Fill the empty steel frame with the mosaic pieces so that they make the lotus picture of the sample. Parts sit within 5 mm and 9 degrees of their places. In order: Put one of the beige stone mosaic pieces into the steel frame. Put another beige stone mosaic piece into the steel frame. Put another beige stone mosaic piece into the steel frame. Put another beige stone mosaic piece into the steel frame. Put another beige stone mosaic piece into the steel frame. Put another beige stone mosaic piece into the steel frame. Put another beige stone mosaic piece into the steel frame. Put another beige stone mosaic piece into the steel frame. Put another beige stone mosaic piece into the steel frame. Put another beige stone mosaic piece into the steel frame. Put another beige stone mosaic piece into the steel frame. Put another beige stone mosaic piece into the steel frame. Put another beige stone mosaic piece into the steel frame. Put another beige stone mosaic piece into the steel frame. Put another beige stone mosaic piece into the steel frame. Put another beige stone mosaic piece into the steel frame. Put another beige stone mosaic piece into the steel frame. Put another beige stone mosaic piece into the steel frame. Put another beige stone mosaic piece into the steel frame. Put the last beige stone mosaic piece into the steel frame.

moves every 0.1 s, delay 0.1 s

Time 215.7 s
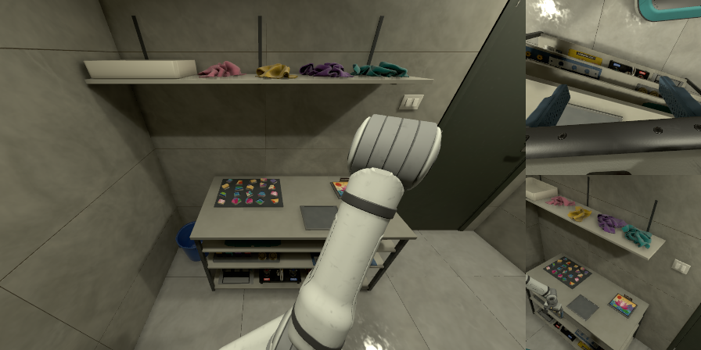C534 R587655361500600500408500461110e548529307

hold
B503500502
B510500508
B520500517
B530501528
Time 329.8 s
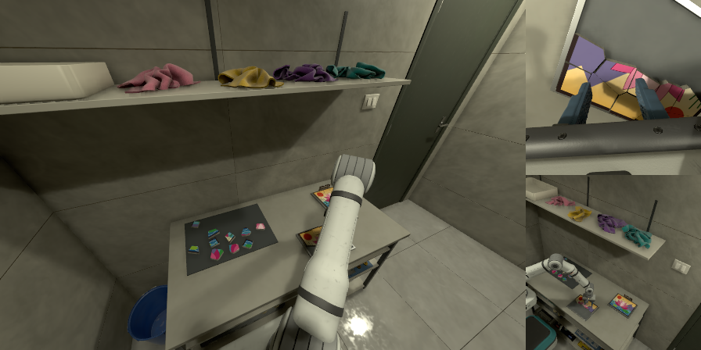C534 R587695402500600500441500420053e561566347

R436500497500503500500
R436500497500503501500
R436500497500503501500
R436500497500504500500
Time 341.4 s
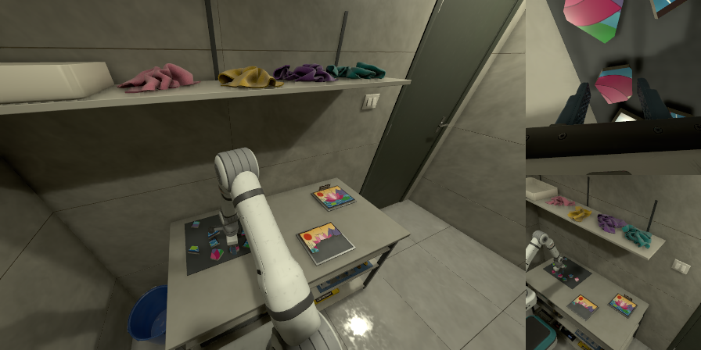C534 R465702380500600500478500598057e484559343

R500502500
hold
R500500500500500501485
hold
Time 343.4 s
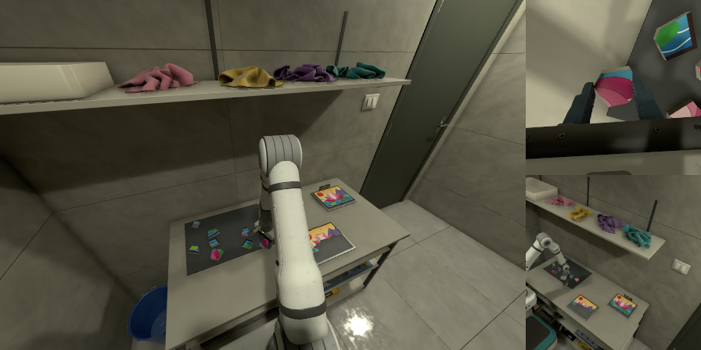C534 R508695381499600500424499565046e511550344

R565500501500473499500
R565500501500473499500
R565500501500473499500
R565500501500473499500
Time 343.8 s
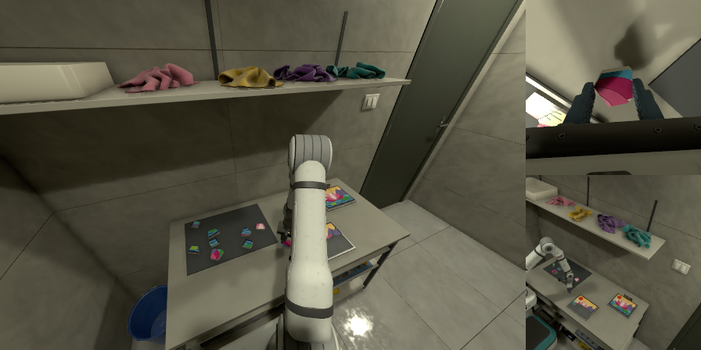C534 R535695381499600500405499531046e529550344

R565501501500472499500
R565503501500473499500
R561506501500475499500
R553508501500478499500
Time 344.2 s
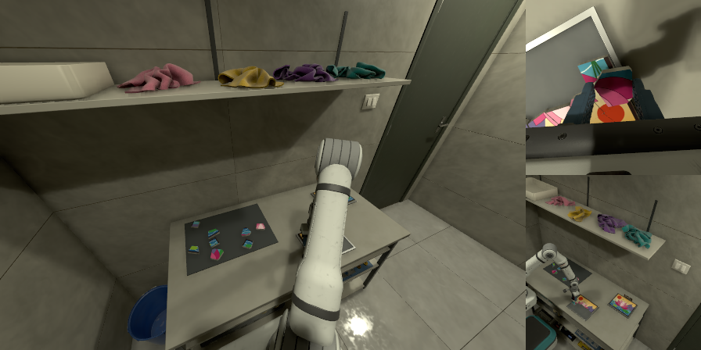C534 R563696381500600500400500492046e546552342

R536507501500484499500
R520504501500491499500
R508501501
R502500501500499500500
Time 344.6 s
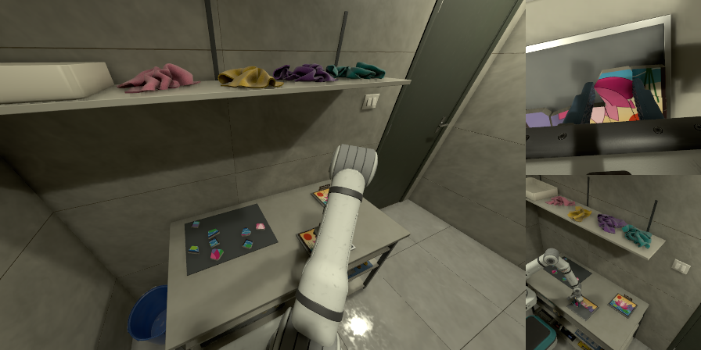C534 R576698381500600500404500472046e556556342

hold
hold
hold
R499501500
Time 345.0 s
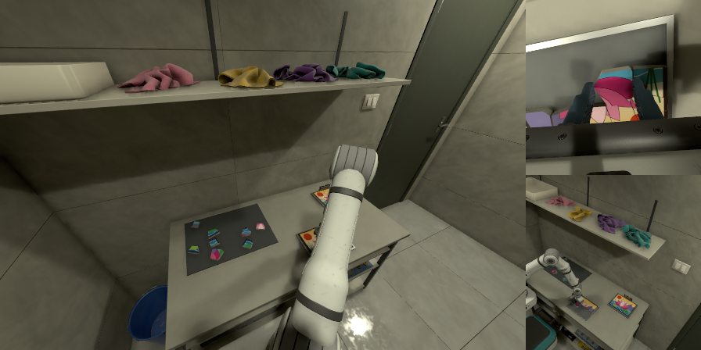C534 R576698381500600500404500472046e557557342

R499502500
R499503500
R500505500
R499505500
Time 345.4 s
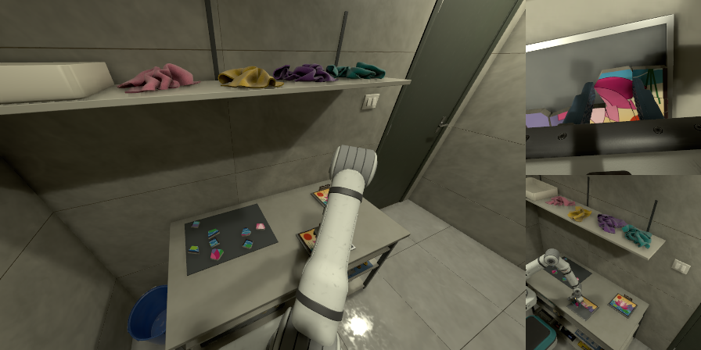C534 R576699381500600500404500472046e557557343

R499504501
R499503501
R499502501
R499502500
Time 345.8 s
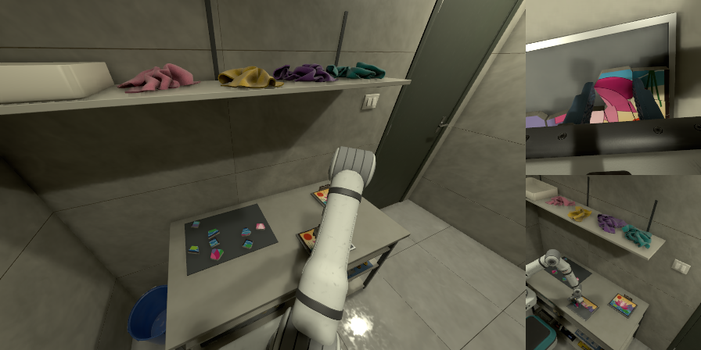C534 R576701381500600500404500472046e557559344

R500501500500500500510
R500501500500500500507
R500500500
hold
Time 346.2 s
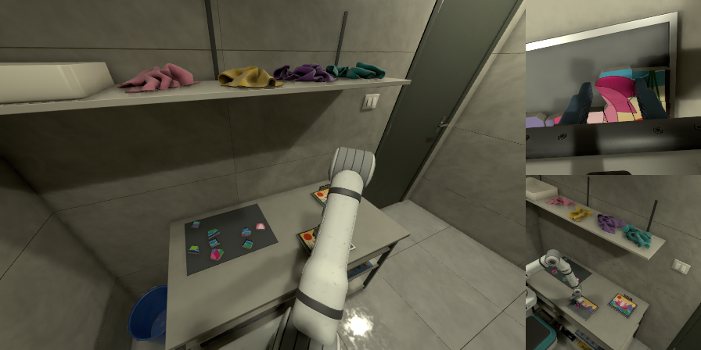C534 R576702382500600500404500472052e557559344

hold
hold
R500497500
R498493501
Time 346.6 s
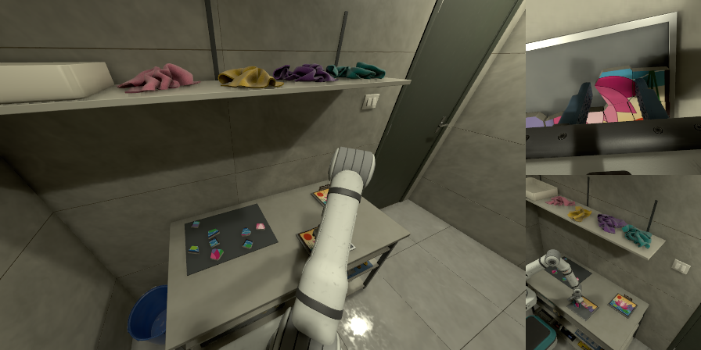C534 R575702382500600500404500472053e557559344

R489487504
R478484509500499500500
R463486515
R451491520500498500508
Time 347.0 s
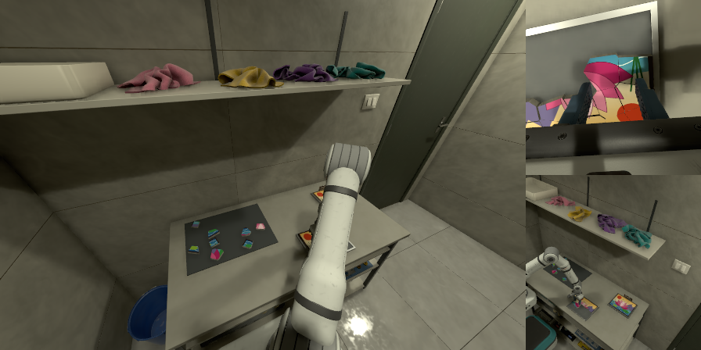C534 R569696384500600500404500471053e553556343

R444496523
R442499524500498501500
R442500524500498501500
R443500524
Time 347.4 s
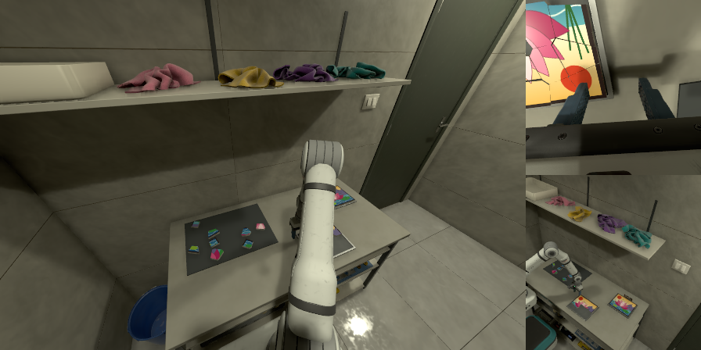C534 R545695394500600500405500469061e538555347

R442499524500498500500
R442499524
R442500524500498501500
R444500523500498501500
